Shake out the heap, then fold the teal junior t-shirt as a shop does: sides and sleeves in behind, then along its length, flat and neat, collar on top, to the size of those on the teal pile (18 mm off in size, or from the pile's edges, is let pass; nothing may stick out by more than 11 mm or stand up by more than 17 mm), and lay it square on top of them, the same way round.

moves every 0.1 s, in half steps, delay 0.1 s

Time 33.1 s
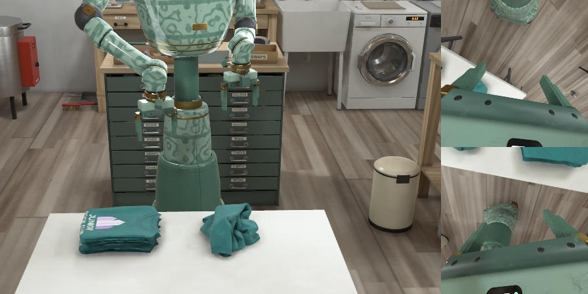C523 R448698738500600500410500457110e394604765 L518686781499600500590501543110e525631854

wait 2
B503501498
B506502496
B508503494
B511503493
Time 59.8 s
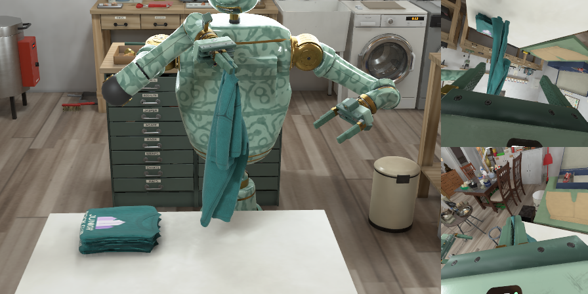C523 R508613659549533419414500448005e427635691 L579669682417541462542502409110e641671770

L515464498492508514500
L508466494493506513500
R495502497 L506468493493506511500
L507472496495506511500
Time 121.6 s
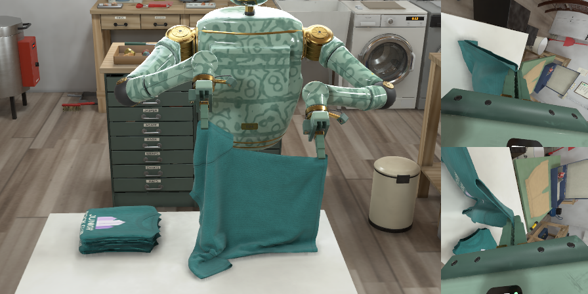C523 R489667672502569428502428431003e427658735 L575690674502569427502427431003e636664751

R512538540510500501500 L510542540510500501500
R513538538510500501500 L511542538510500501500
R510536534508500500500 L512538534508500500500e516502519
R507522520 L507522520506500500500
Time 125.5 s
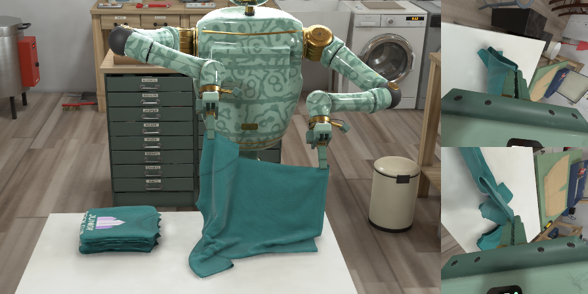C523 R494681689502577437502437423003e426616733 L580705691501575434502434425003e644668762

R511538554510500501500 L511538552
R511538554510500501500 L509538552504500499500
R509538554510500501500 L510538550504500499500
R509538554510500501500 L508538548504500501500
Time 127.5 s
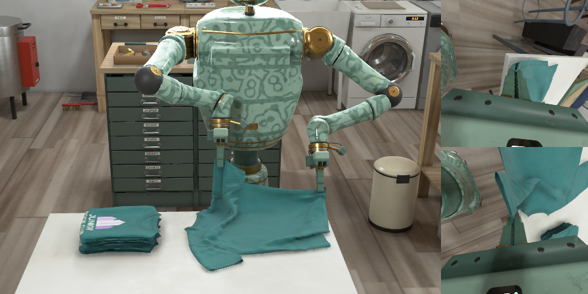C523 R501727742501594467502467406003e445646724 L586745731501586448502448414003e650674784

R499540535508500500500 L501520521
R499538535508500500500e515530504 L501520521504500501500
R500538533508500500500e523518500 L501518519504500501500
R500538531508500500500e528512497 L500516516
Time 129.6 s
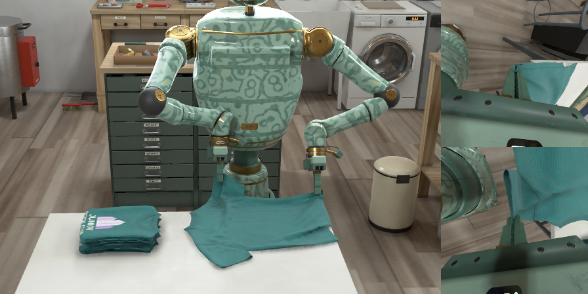C523 R501746756501598480502480402003e447663729 L586753744501588453502453412003e650677789

L498502522
L499502520
L497502518
L498502514
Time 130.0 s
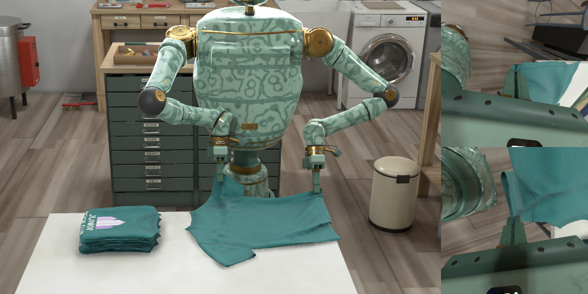C523 R501746756501598480502480402003e447663729 L586754748501588453502453412003e650677791

L500500508
hold
hold
hold
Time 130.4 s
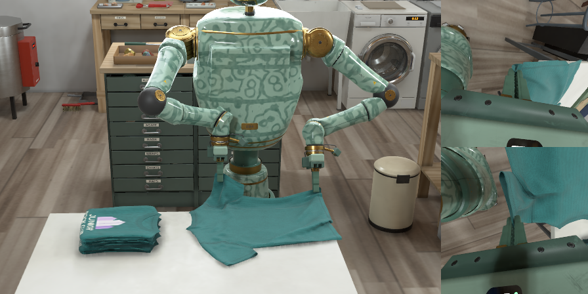C523 R501746756501598480502480402003e447663729 L585754750501588453502453412003e650677792

hold
R501488496e486502505 L499490496504500501500
R501476490502500501500e475500508 L500482492506500502500
R498472485e477490502 L501478490508500502500
R498474483502500501500 L500478492508500500500
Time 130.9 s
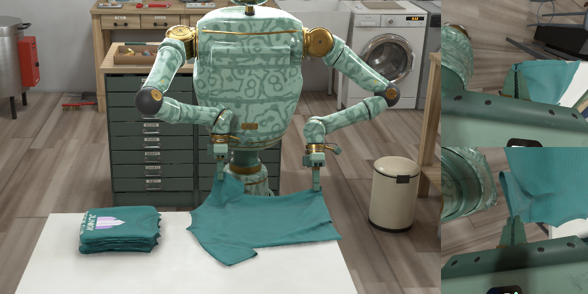C523 R501743754500598480502480402003e444663730 L586752749501589455502455411003e651676791

R501474482504500501500 L501480488508500500500
R501474480 L501482488510500501500
R499474479504500499500 L502482486510500501500
R500474477504500499500 L500484485510500501500
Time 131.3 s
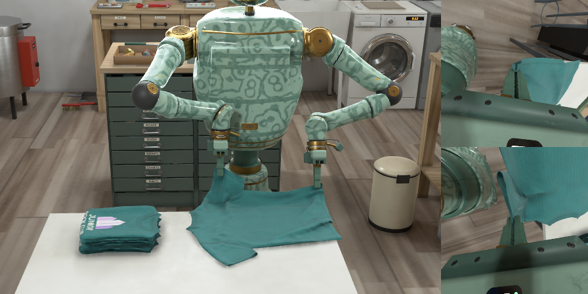C523 R501737750500598482502482402003e442658728 L586748747500592462502462408003e651674789

R500476475504500501500 L500486485512500501500
R501476473504500501500 L500488485513500499500
R501476471506500500500 L502488484513500499500
R500476469506500500500 L501488482514498502500
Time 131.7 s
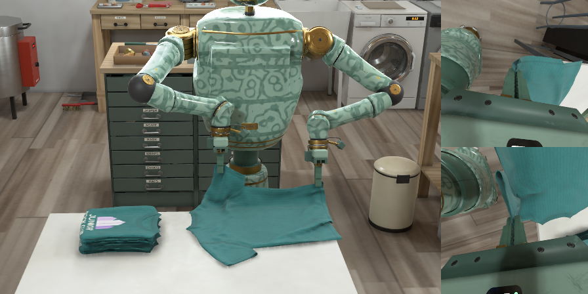C523 R501732744500599487502487401003e439651727 L586745743500596471502471404003e651672784

R501476465506500500500 L501490480515498500500
R501476463506500500500 L499490479516500500500
R500474461508500500500 L500490477516500500500
R500476459508500500500 L502492476518500501500
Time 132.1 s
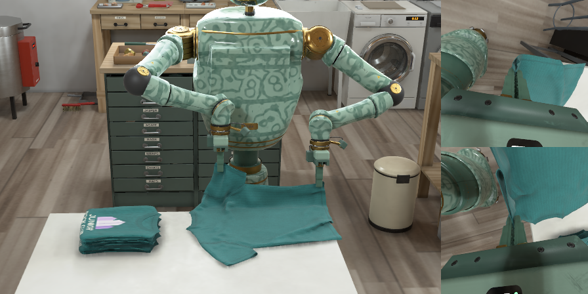C523 R501727737500600491503491400003e436646727 L586743739500598481503481402003e651672780

R501478457508500500500 L500494477518500501500
R501482457508500500500 L500494477518500501500
R501486457508500500500 L502494478518500501500
R500492459508502500500 L502496478518500501500e488492466
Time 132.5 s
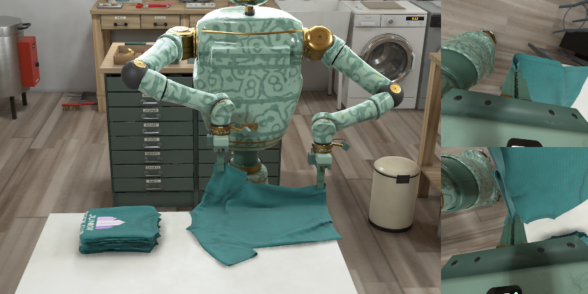C523 R501723728500600497503497400003e435641727 L586742734500600494503494400003e648671773

R502498459508500500500 L500500477518500501500
R502506459508500500500 L499502479518500501500
R500514459508500500500 L501506480518500501500
R501518457510500501500 L501508480520500501500
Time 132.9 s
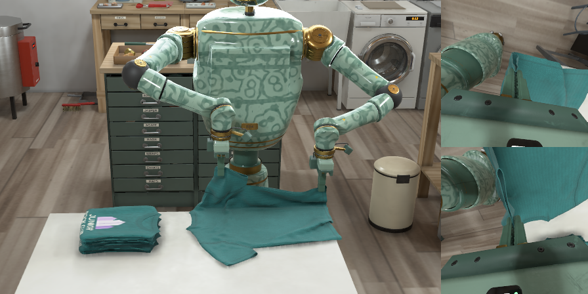C523 R501724719500600503502503400003e436640726 L586742730499600508502508400003e645670767

R501522457510500501500 L501510480520500501500
R503526457510500501500 L501514480520500501500
R502530459508500500500 L501516480518500501500
R502530461508500500500 L500514484517500498500
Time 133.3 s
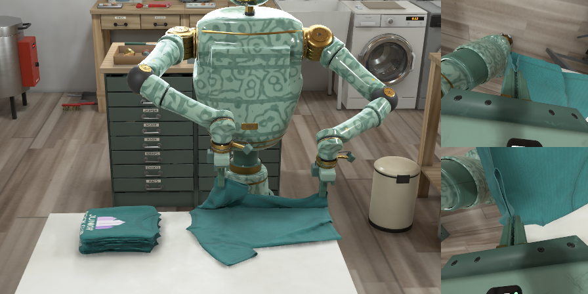C523 R501729710499599511502511401003e439644725 L586744725498597523502523403003e640671760

R500532467508500500500 L500514485516500500500
R501530471506500500500 L501514488515500500500
R501530473506500500500 L501514490513500499500
R502530476506500500500 L501512490512500501500
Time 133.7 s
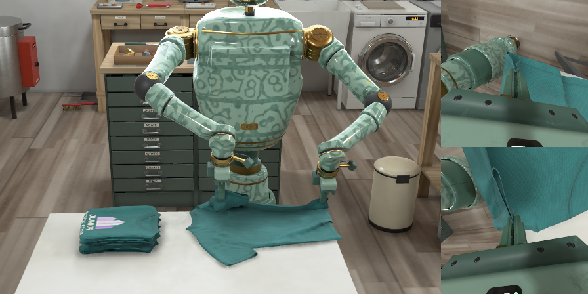C523 R502736702499598517503517402003e445650725 L586748722499594534502535406003e634673755

R502530478506500500500 L501512490512500501500
R499530479 L500512492510500501500
R501532482504502499500 L500512494509500498500
R500534484506502500500 L500512494508500500500
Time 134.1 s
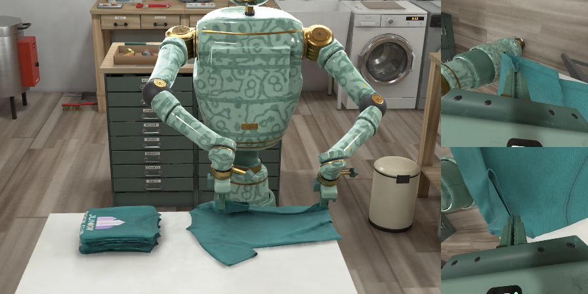C523 R501743698499598522503522402003e451655725 L586750720498590543502543410003e629675752

R502536486 L500514494508500500500
R502536486504500501500 L501514496508500500500
R501536488504500501500 L501514498506500500500
R500534492 L501514498506500500500
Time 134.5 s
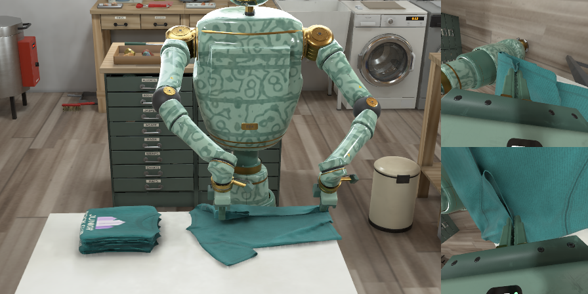C523 R502751694499596526502526404003e458662726 L586753719498588548502548412003e623676749

R501522496500500500500 L500510500
hold
hold
hold
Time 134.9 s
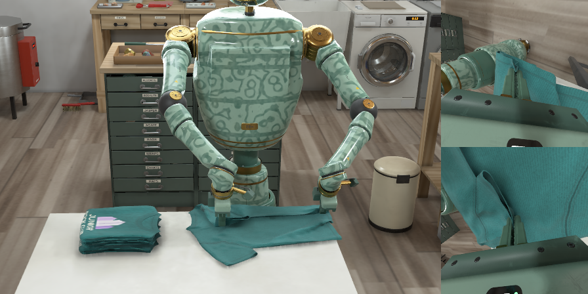C523 R502754693499596527502527404003e463665727 L586755718498586550502550414003e621677748

hold
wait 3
L501498496
R498498501502498501500 L502498492
L502500492
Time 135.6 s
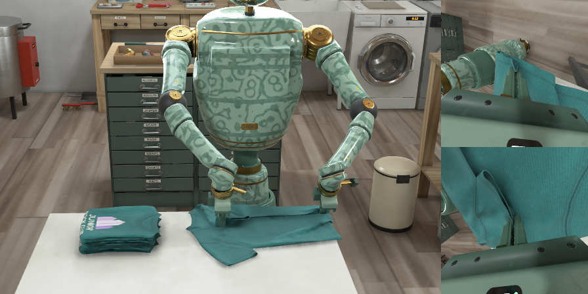C523 R502754693499596527502527404003e463665727 L586755718499587550502550413003e621677748

R500498500501500498507 L500500494500500500506
hold
R500498500500500500513 L501498498498500499514
R500498500498500501500
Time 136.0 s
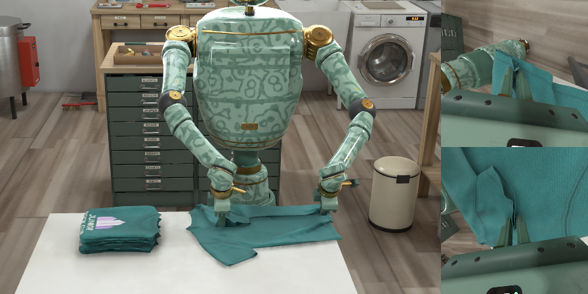C523 R501754693499596528503528404020e463665727 L586755717499587550502550413017e620677747

R501498498496500501510 L500498500500498500509
R499496496496500499500 L500496500
R500496494496500499500 L501498498
R500492494494500500500 L502494494
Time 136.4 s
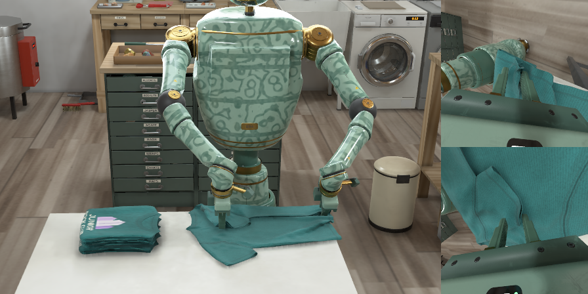C523 R502754693500597525503525403030e462665727 L586754716498587550502550413026e620677747

R500486492492500500505 L500488492498500499504
R501480490492500500500 L499482487496500499500
R501474488490500499500e484474492 L500476484494500498500
R500468485488500499500 L501472482494500500500
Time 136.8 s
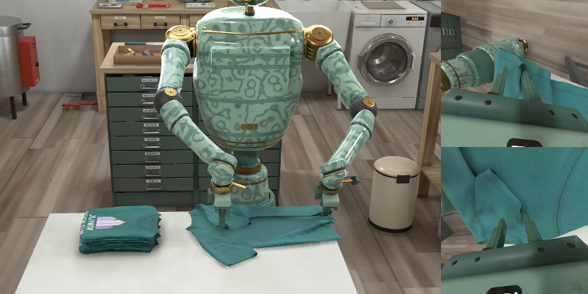C523 R502750690499598518503518402035e458661726 L587751713499588548503548412030e620675746

R500464485488500499505 L501468482494500500504
R499464489488500499500 L500468484492502500500
R500464492490500499500 L500466485492500500503
R499464496492500500500 L499466487492500500500
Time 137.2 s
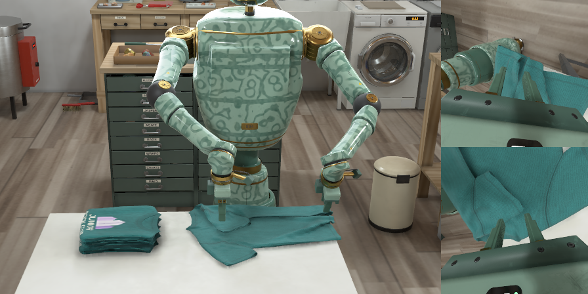C523 R502742688500600510503510400040e453655724 L587744710499590543502543410037e623671746

R498464499492500500505 L499464489490500499504
R496462501492500500500 L499464489490500499500
R494460500494500500500 L497462489488500499503
R491458502494500500500 L497458489487500501500
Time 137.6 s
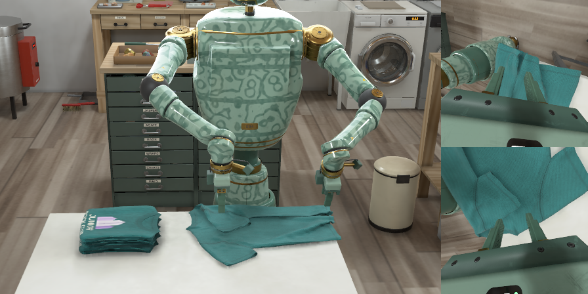C523 R501735687500600504503504400045e449651724 L586738708499593537503537407044e627669746

R489456501494500500505 L496458491485500500503
R487456503494500500500 L496454491485500500500
R486454507494500500500e475462502 L494452490484500500503
R484452506494500500500 L494450490484500500500
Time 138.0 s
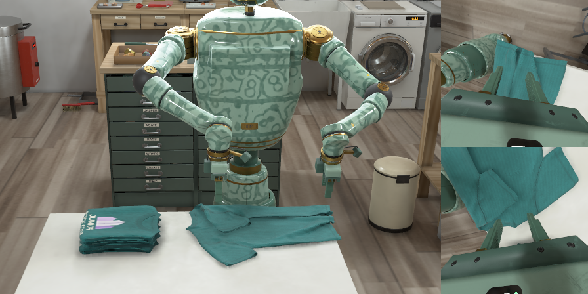C523 R499726688500600499503499400050e444645724 L586728705499597526503526403050e631664747

R483452508496500501505 L495448488482500499504
R483450510496500499500 L492446490482500499500
R481448511496500499500 L492444490480500499503
R478446513496500501500 L492442492480500499500
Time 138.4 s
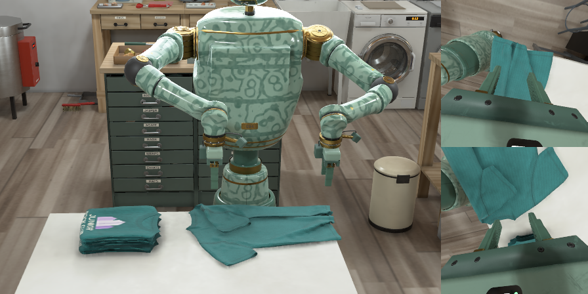C523 R495716689500600495503495400055e438637725 L584717703500599512503512401057e636659748

R478444513496500501505 L492440492477500500503
R478442515496500499500 L492438492477500500500
R477446517 L491438494478500498500
R485466511 L495460497486500498500
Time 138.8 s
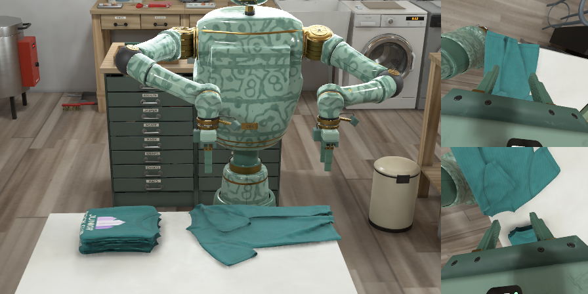C523 R490703693501600492503492400060e429628729 L582703701500600493503493400060e640652749

R495488505 L498486499
hold
hold
hold
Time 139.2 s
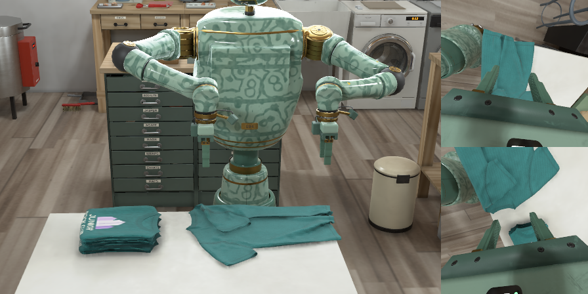C523 R490701693501600492503492400060e428627730 L582701701500600491503491400060e641651749

hold
hold
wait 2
B501500500
B503501500
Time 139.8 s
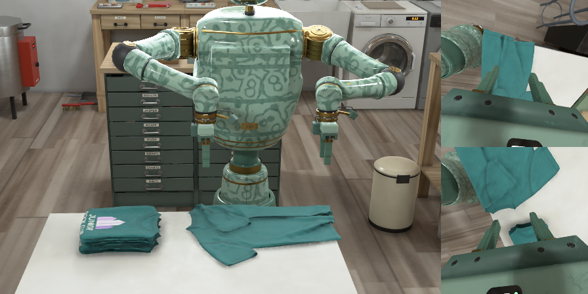C523 R490701693501600492503492400060e428627730 L582701701500600491503491400060e640651749

B507503500
L500500500 B512505500
B516506500
B519507500
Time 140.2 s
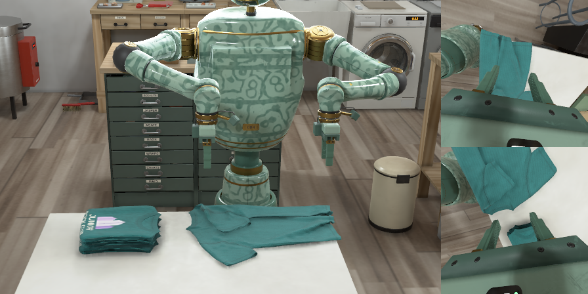C523 R491701690501600492503492400060e429627727 L584701697500600491503491400060e642651746

B521508500
B523509500
B525510500
B526511500
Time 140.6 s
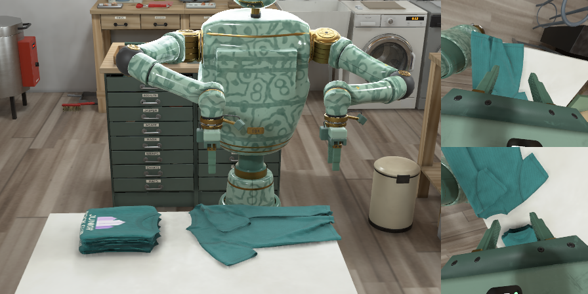C523 R495701681501600492503492400060e433627718 L587701688500600491503491400060e645651738

B526511501
B526510501
B525509500
B523509500
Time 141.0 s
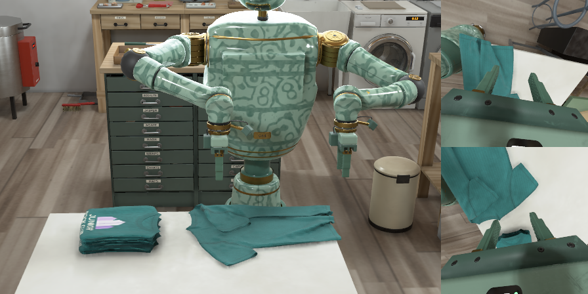C523 R501701668501600492503492400060e439627705 L593701676500600491503491400060e651651724

B520508500
B518507500
B515506500
B511505500
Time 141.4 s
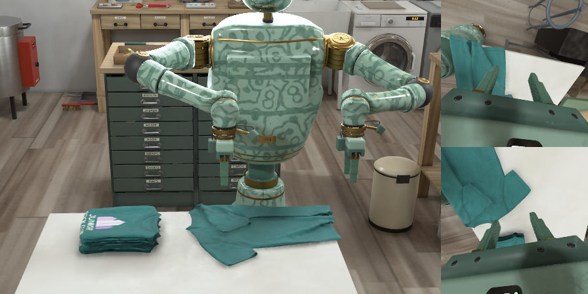C523 R504701661501600492503492400060e443627697 L597701668500600491503491400060e655651717

B507503500
hold
hold
hold
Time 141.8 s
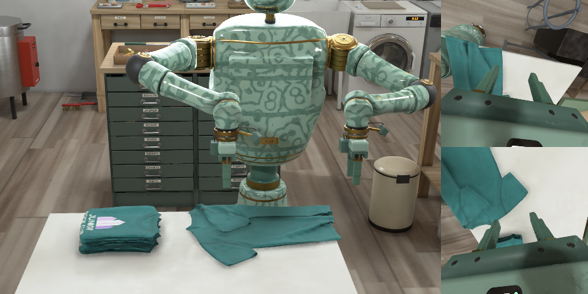C523 R505701659501600492503492400060e443627695 L597701666500600491503491400060e656651715

R501508496 L497508503
R501518490 L495518503502500501500
R501526488 L491526504
R499528487 L490530506502500501500
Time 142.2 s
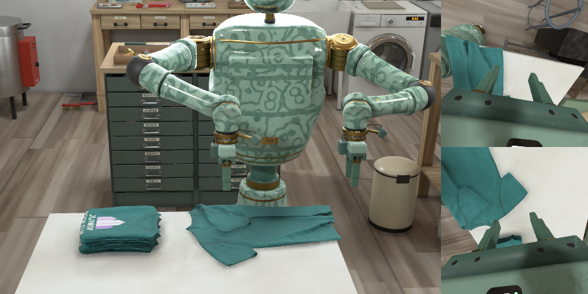C523 R505704657501600492503492400060e444628695 L597704667500600492503492400060e655652715

R500532485 L488532507502500499500
R500536484 L487534509502500499500
R503538482 L485538509502500501500
R501538482 L488540507502500501500
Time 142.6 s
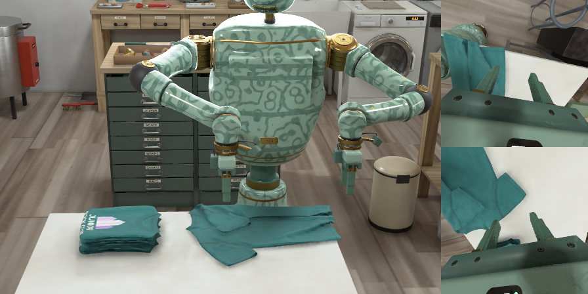C523 R505711654500600492503492400060e446633694 L594711668501600494503494400060e653656714

R501538480500500500500 L485540509504500501500
R501540480 L485540509
R501542480 L485540509502500501500
R503540482 L485540509502502501500
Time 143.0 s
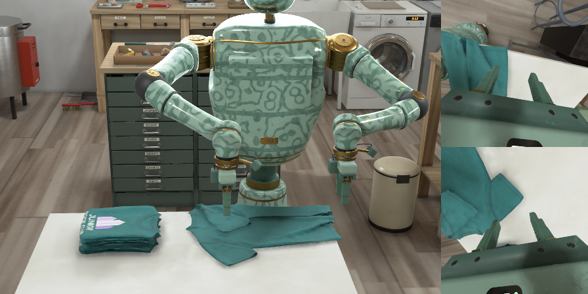C523 R505721649500600493503493400060e451641692 L591721670500600496503496400060e650662714

R503538482 L485538509504502499500
R500536484500502500500 L488536507
R500532484 L488534507502500501500
R500530485 L490530506
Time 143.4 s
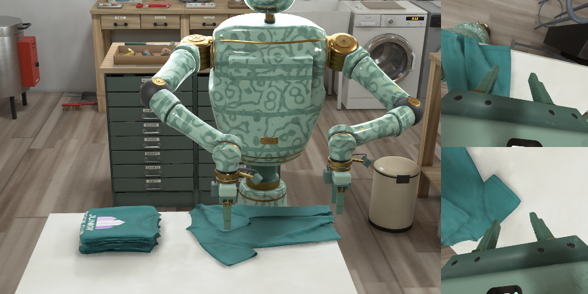C523 R505729645500600493502493400060e455646691 L588729671500600499502499400060e647667714

R501526488 L492526506502500501500
R501520490 L493520504
R500510494 L495512505
hold
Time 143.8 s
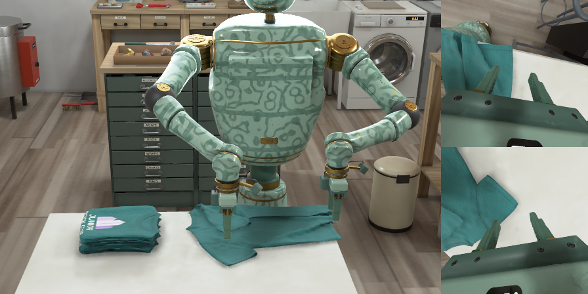C523 R505734643500600493502493400060e457649691 L586734672500600500502500400060e645669714

hold
hold
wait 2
L501500498
hold
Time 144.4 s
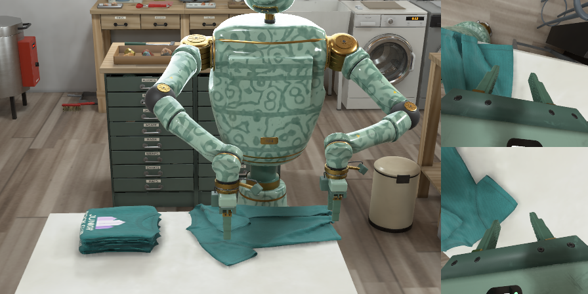C523 R505733643500600493502493400060e457649691 L586734672500600500502500400060e645669715

L501498498
hold
hold
hold
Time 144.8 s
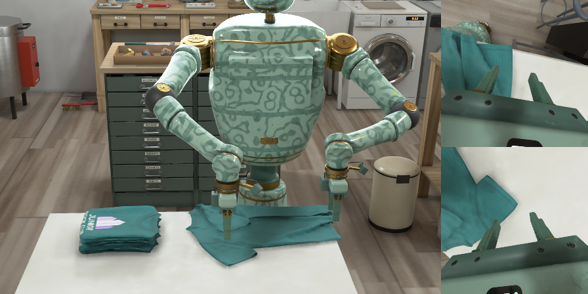C523 R505733643500600493502493400060e457649691 L586733672500600500502500400060e645669714

R502520501502500501497 L502518509500492500497
R504538499506500500494 L502538515500486500500
R505544497506500500500 L504546517500484500496
R505540495506500500497 L502542515500484500493
